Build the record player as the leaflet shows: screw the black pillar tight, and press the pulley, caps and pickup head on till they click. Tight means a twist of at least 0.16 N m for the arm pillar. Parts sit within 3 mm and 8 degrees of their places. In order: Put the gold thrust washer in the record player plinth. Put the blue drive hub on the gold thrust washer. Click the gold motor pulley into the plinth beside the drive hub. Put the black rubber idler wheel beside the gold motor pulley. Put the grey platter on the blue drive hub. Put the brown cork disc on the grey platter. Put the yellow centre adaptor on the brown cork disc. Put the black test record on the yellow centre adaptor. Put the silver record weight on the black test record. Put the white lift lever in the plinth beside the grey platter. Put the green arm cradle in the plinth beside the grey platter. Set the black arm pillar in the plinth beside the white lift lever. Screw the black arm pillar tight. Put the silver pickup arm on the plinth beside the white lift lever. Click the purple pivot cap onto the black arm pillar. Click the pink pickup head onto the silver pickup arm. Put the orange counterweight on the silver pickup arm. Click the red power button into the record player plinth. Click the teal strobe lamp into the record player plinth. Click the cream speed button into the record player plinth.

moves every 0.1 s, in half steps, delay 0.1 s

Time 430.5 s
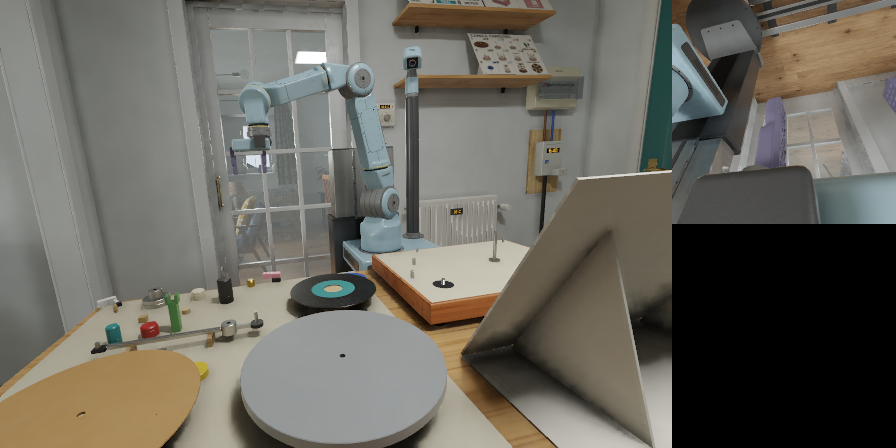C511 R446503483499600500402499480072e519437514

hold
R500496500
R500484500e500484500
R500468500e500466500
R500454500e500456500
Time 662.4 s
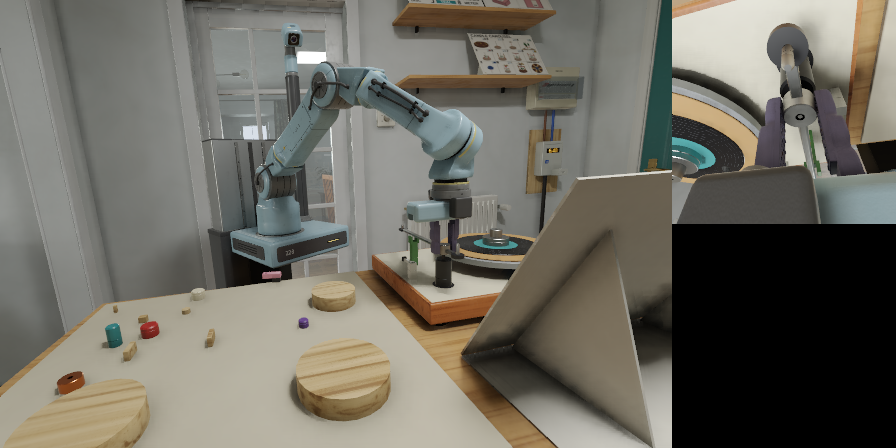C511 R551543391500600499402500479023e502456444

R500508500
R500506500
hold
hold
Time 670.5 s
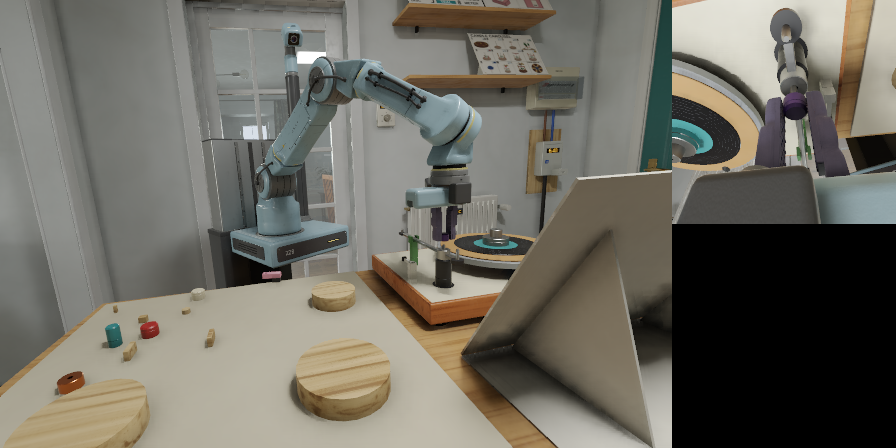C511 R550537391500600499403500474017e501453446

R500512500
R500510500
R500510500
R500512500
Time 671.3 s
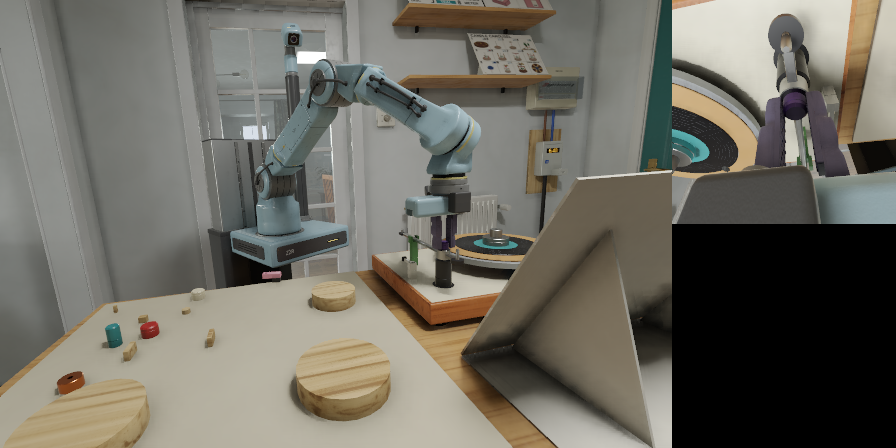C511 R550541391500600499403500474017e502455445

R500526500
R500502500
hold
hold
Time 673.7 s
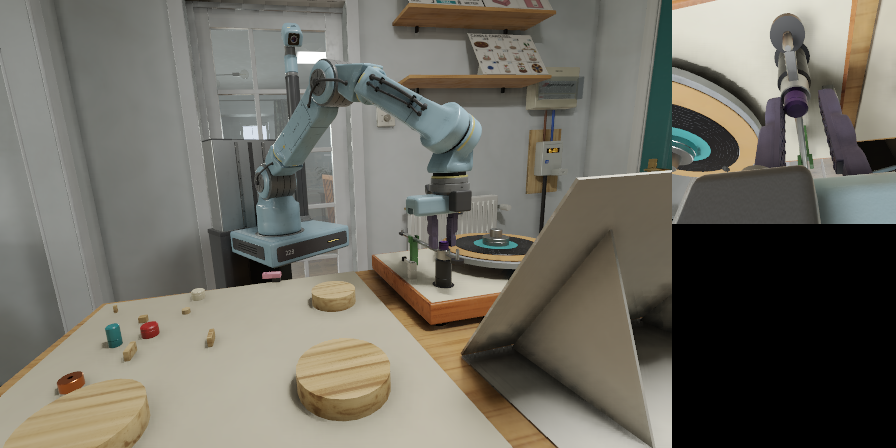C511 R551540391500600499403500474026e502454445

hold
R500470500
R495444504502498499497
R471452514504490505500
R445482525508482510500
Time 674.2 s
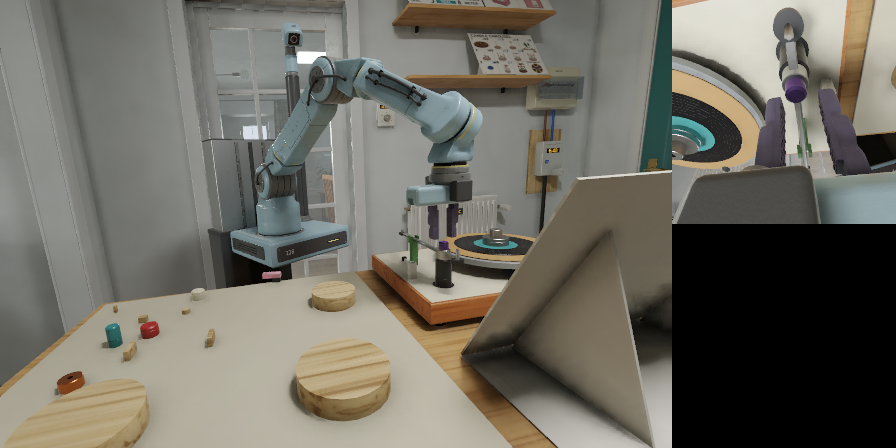C511 R550532391500600500404500473024e499450447

R429508534512474512500
R418520538513470516500
R415524540511470517500
R413526540511468517500
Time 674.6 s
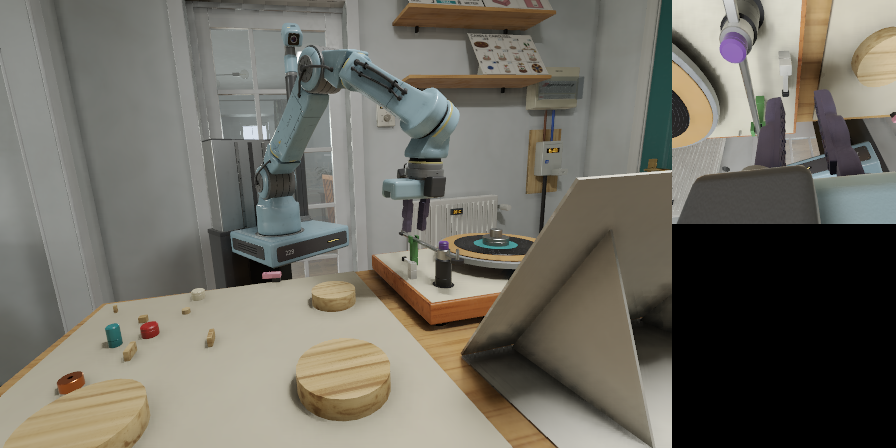C511 R534534399489599507411493454023e493444449

R413526540513468516500
R413526540514468518500
R413526540513468516500
R415526540513468516500
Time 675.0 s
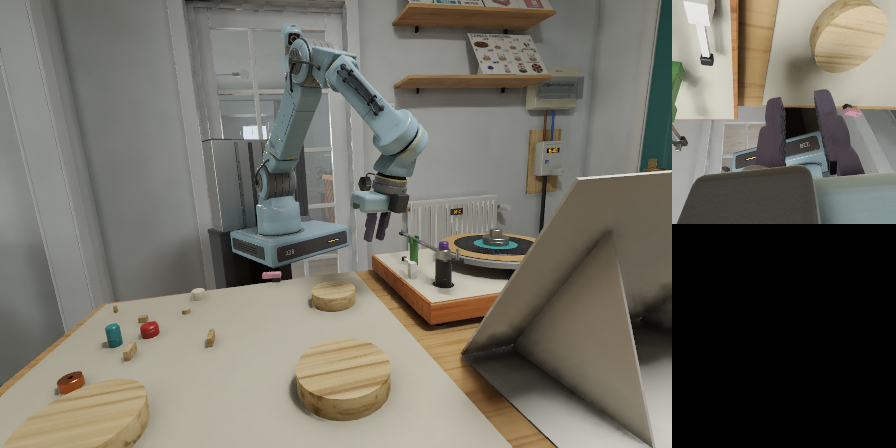C511 R515540408475596511426489433023e488440450

R412524539513468516500
R412524539511468517500
R415524540511470517500
R413526540512468519500
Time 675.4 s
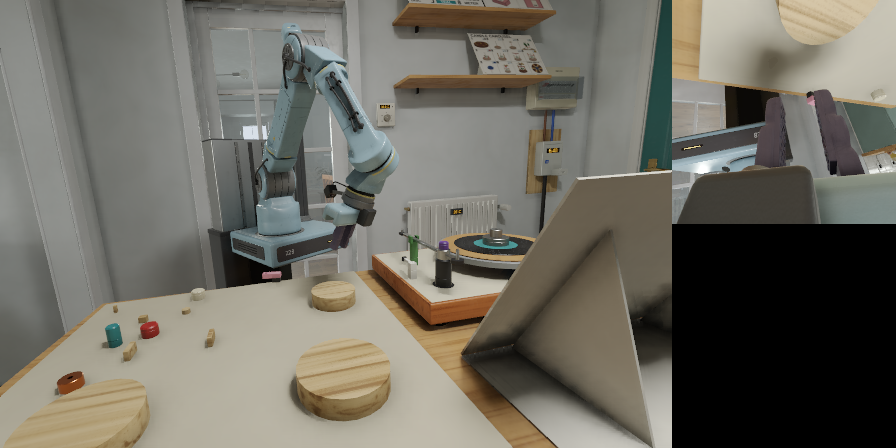C511 R496546416460591512446488417023e485437451

R414524538513468516500
R414524538513468516500
R412526539511468517500e498504494
R416524537511470517500
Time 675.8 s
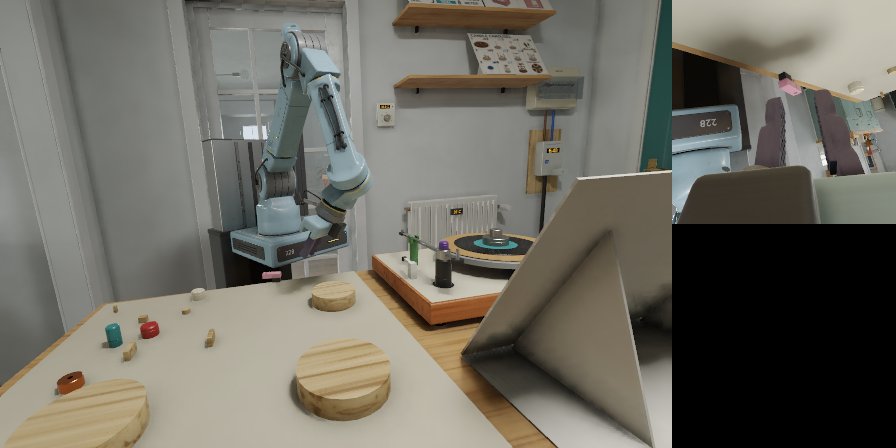C511 R477552425447584509469491405023e484437451

R416524537513470516500
R418524536513468516500
R429520532510472513500
R444514526506480510500
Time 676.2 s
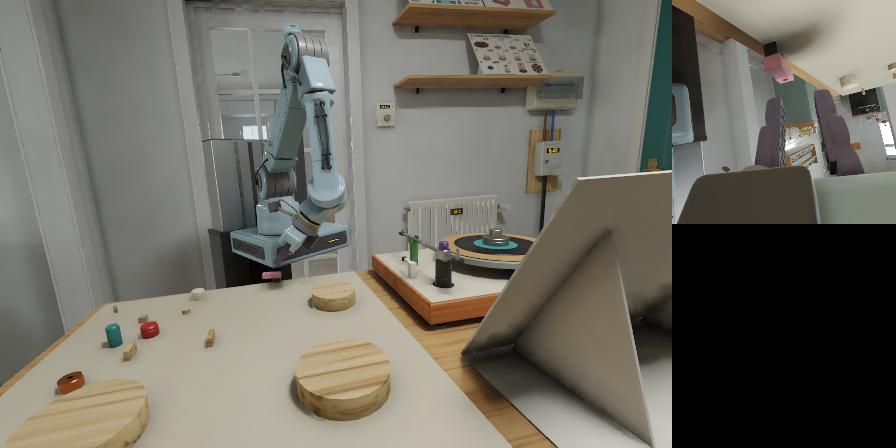C511 R459557433436576503492498400023e487440449

R467508514503488507500
hold
hold
hold
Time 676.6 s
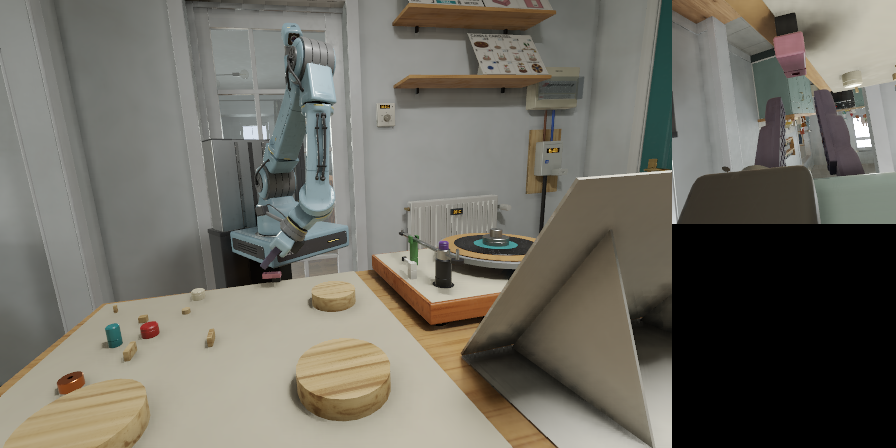C511 R453559435432574500500500400023e489442449

hold
hold
R499510498
R497520499
R499524498
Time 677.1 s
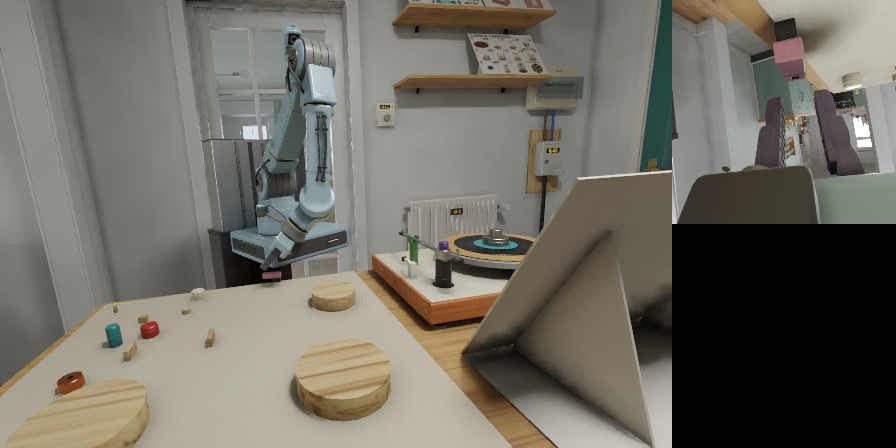C511 R453561435432574500500500400023e490443447

R500522500
R499518498
R498514496
hold
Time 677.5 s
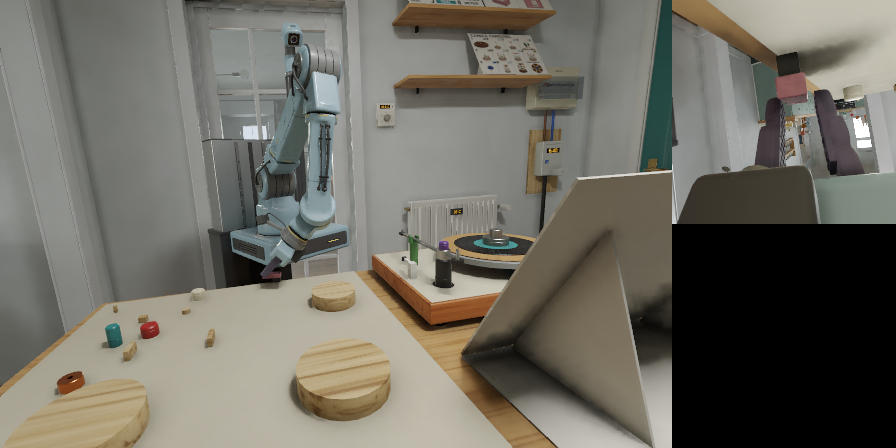C511 R453565434432574500500500400023e492447445

hold
R500500500500498500477
hold
hold
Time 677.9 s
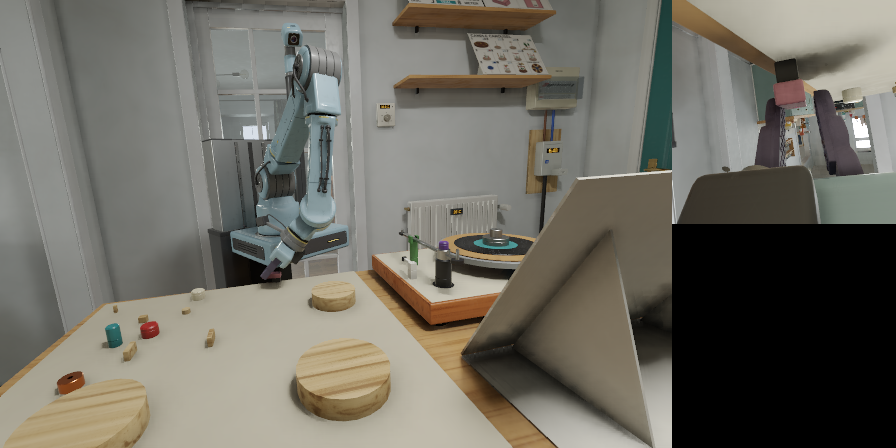C511 R453565434432574500501500400016e492448445

hold
hold
hold
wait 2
R500474500
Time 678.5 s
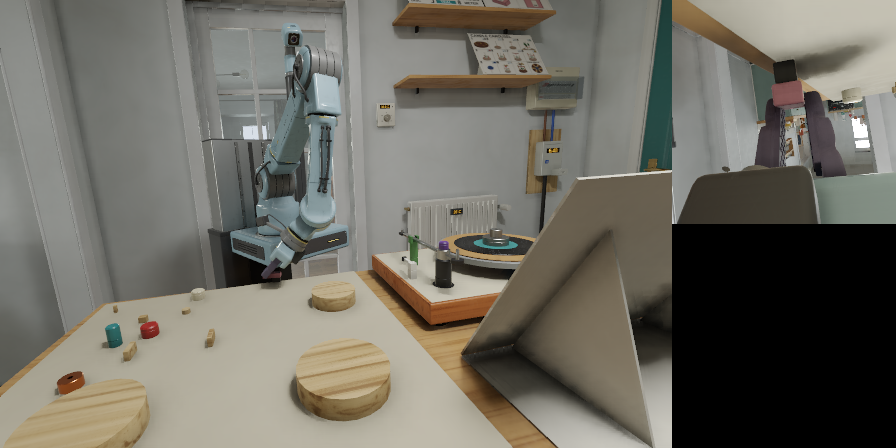C511 R453565434432574500501500400016e492448445

R504448498
R518446501500490500500
R535458501500478500500
R551470498500468500500
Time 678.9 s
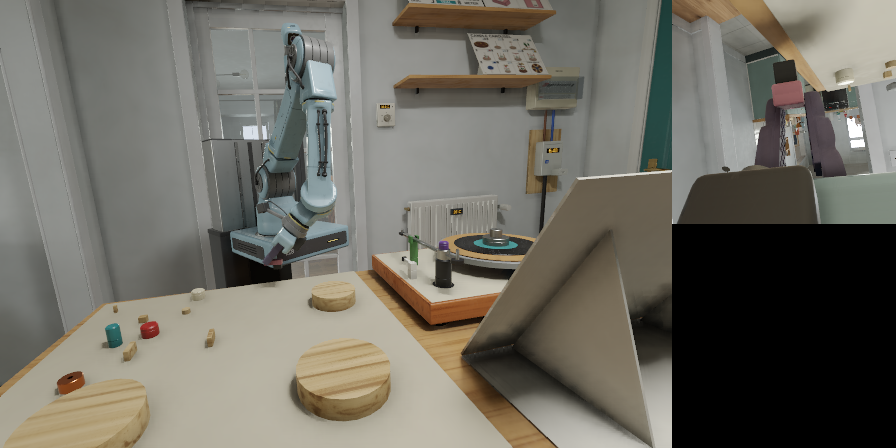C511 R455556434433574496506500400016e489440451

R558478500500462500500
R562484498501460502500
R562484498500462500500
R562484498500462500500
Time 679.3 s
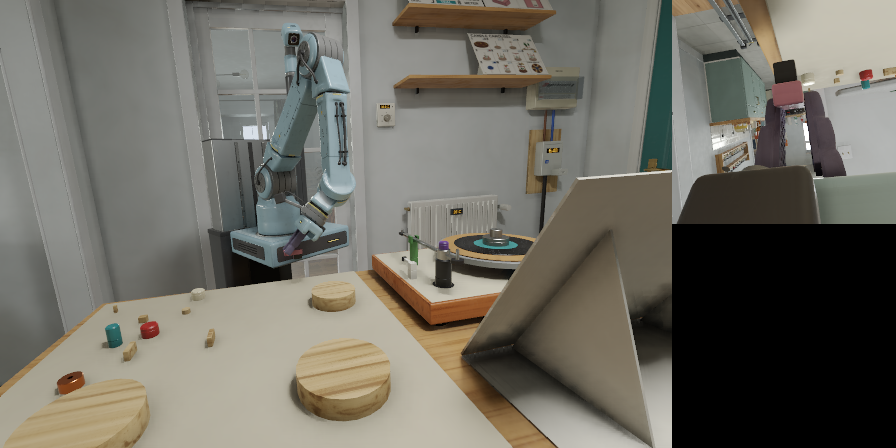C511 R469550434437574475536500407015e494434463

R565484499500460500500
R565484499500460500500
R563484500500462500500
R563484500500462500500
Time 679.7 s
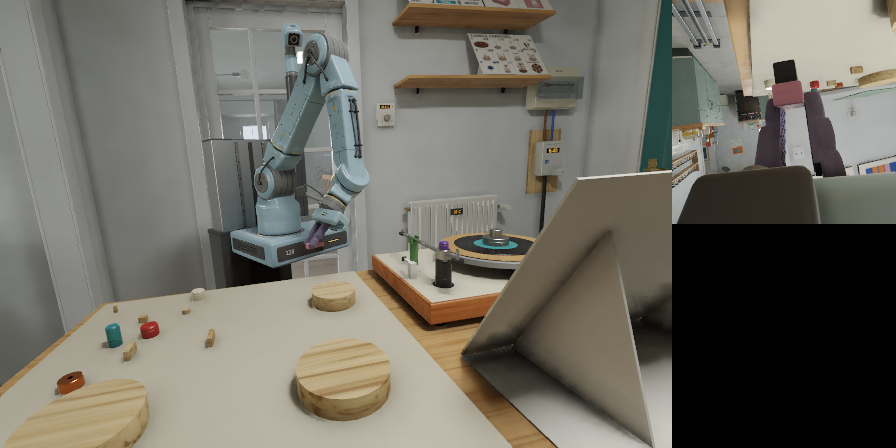C511 R483547434447573458562500422015e497431471

R565484499499462498500
R565484499499460498500
R565484501500460500500
R564482502500462500500
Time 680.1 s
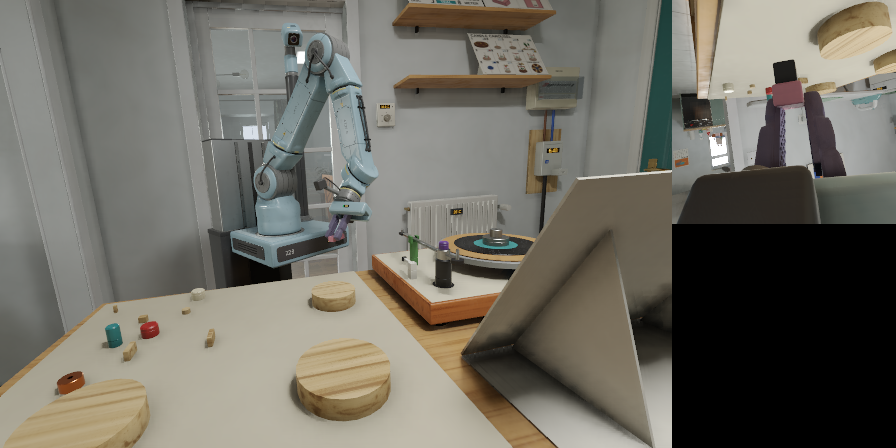C511 R496544434460573445580500440015e498429477

R564482502500462500500
R564484502500462500500
R565486501500462500500
R566484503499462498500
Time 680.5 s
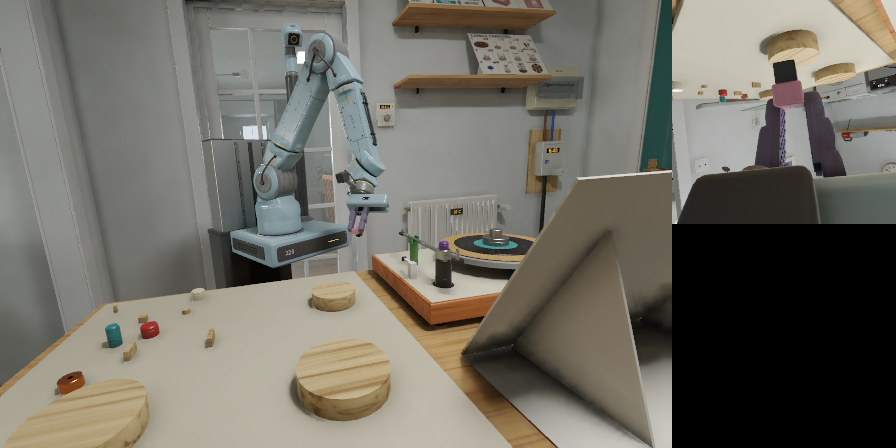C511 R510540434477573436594500466015e498427482

R566484503499462498500
R566484503500460500500
R564484504500460500500
R564482504500460500500
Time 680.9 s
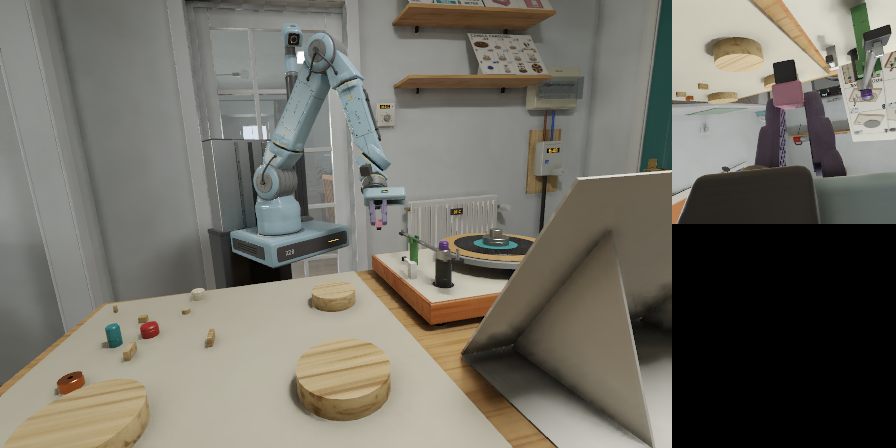C511 R526536435499573432600500498015e497425486

R562486504500464500500
R549502503500472500500
R534516503501480497500
R515514500501490497500
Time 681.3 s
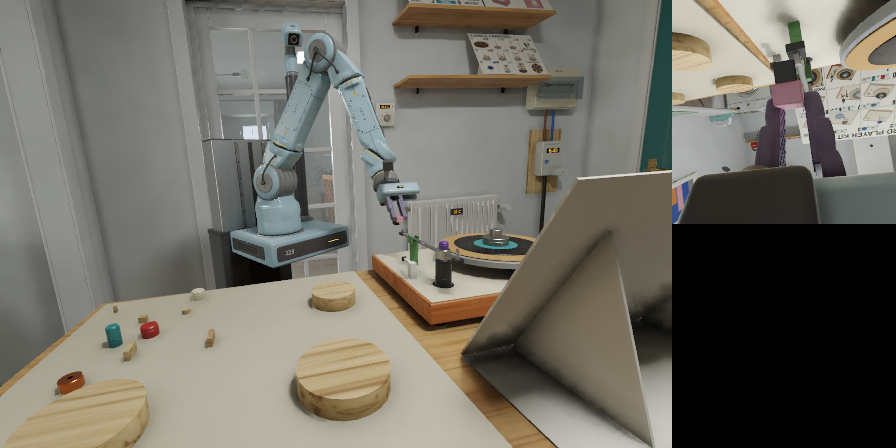C511 R537536436514573433598500520015e498426486

hold
hold
R500502500
R498504501499500503500
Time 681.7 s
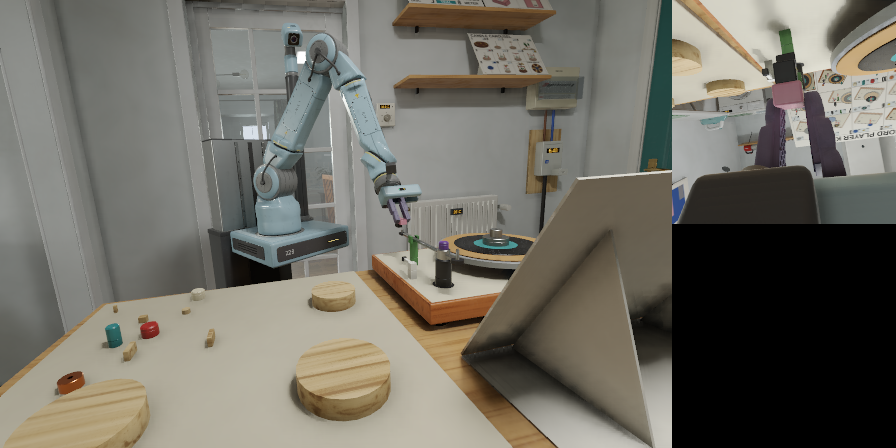C511 R537536436515573433598499521015e498426485

R496506502500498504500
R498508501
R500510500
R500512500
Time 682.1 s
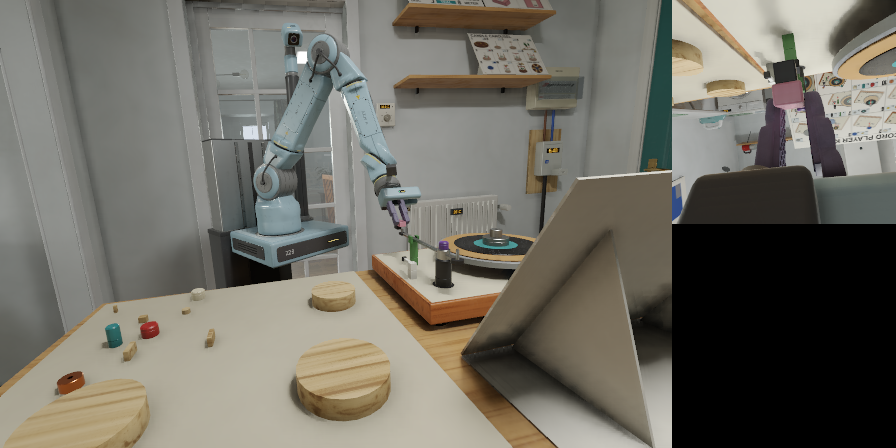C511 R537538436514573433597501522015e500427484

R500512500
R500512500
R500512500
R500514500
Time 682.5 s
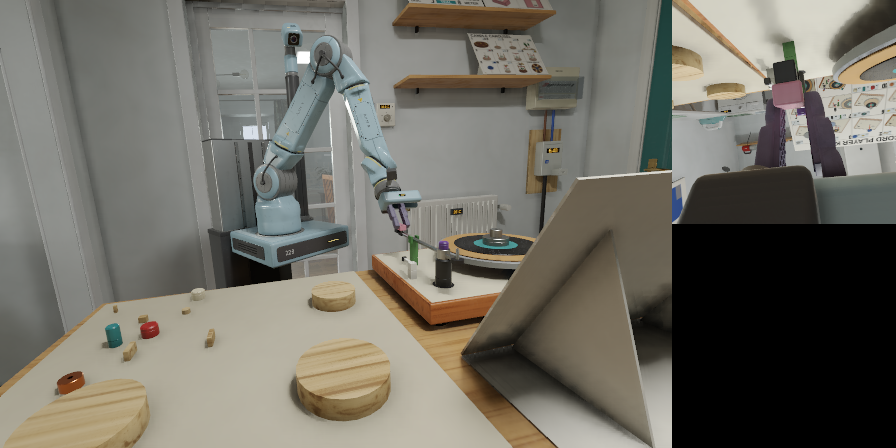C511 R537540436515573433598501522015e501429483

R500516500
R500518500
R500520500
R500518500
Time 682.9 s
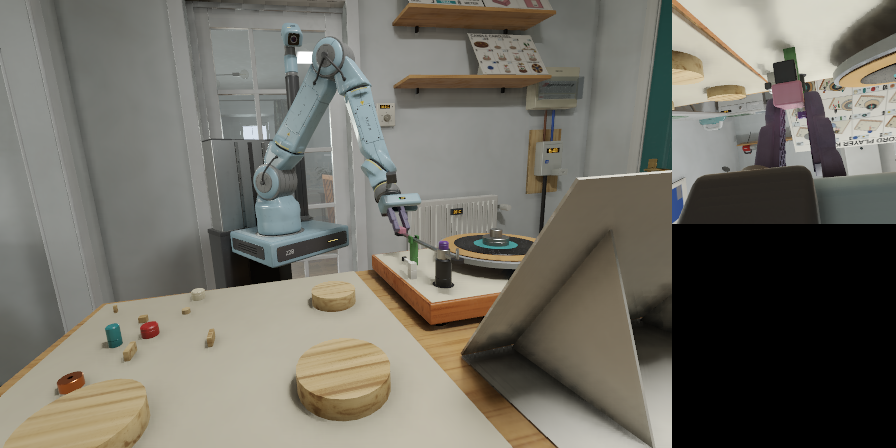C511 R537542436515572433598500522015e503430482

R500522500
R500500500503500501500
hold
hold
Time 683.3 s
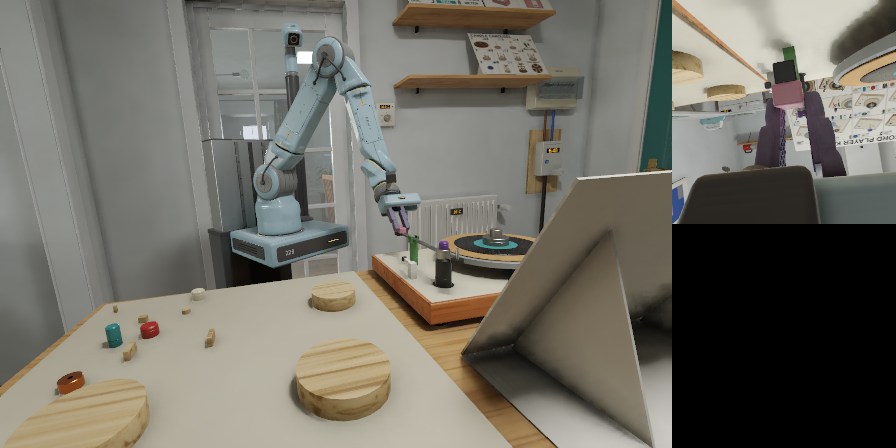C511 R537542436515573433598500522015e502430483

hold
hold
hold
R500500500
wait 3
R500500500500500500510
R500500500500500500509
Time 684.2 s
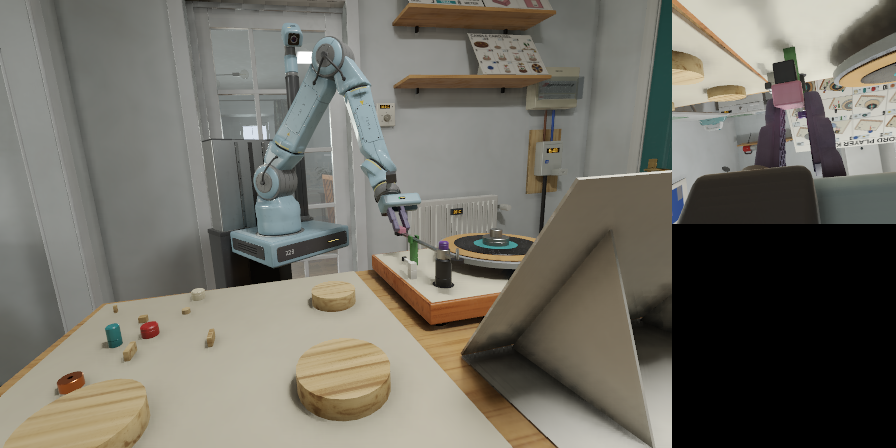C511 R537542436515573433598500522016e502430483

hold
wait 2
R497500499
R497502499501500502500
R497502499
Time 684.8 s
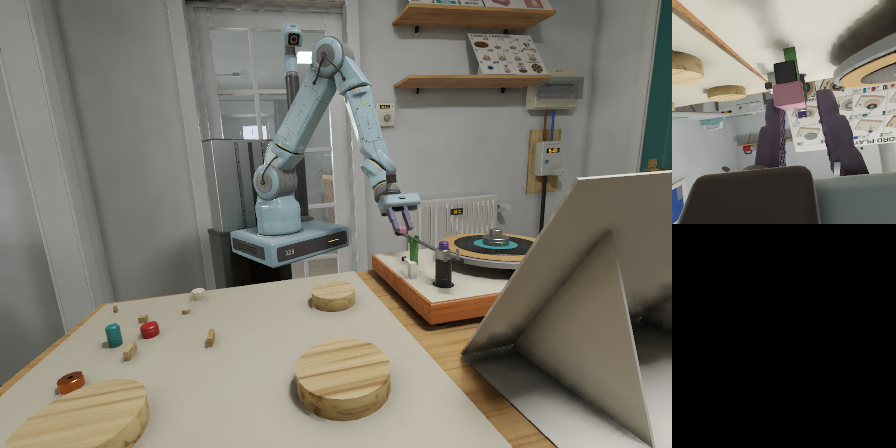C511 R537542436515573433598500522025e502430483

R500500500
hold
hold
R500470500
